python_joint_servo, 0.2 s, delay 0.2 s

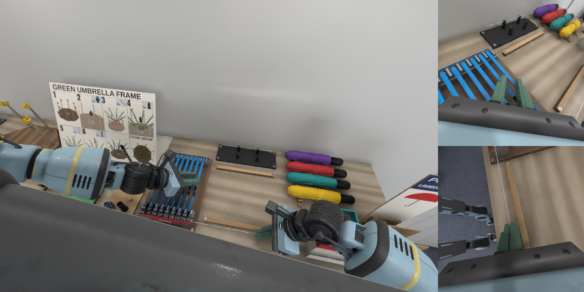R joints 42 39 -66 117 -122 63 -31, 305 -58 41, -3 53 -85, 100 6 1, 0. L joints 78 59 -112 112 -3 -16 -108, 431 194 55, 53 -56 -64, -72 -69 1, 21. Torso joints 498. Base. Head 14 49. Camera 114 19 639, 63 16 -76, 25 -97 0
right.servo_j([0.735, 0.689, -1.146, 2.037, -2.122, 1.107, -0.542])
right.gripper.move(0.000)
left.servo_j([1.355, 1.038, -1.952, 1.951, -0.051, -0.278, -1.880])
left.gripper.move(0.021)
torso.move(0.498)
base.move(0.000, 0.000, 0.000)
head.move(0.250, 0.861)

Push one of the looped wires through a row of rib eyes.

right.servo_j([0.747, 0.633, -1.161, 2.029, -2.168, 1.140, -0.498])
left.servo_j([1.358, 1.032, -1.962, 1.943, -0.043, -0.277, -1.882])
head.move(0.249, 0.859)
